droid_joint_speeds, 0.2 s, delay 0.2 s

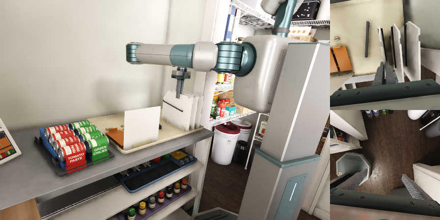R joints 22 110 -53 139 -101 56 -140, 278 -498 142, 0 0 -100, 0 -100 0, 128. L joints 86 43 -86 120 -92 93 -84, 514 185 210, 0 0 -100, 33 -95 0, 6. Torso joints 759. Base. Camera -527 752 467, 87 -40 -29, -39 -92 10

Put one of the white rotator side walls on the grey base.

[0.00, 0.00, 0.00, 0.00, 0.00, 0.00, 0.00, 0.00, 0.19, 0.00, 0.14, -0.03, 0.28, 0.17, 0.04, 1.00, 0.000, 0.000, 0.000, 0.00]
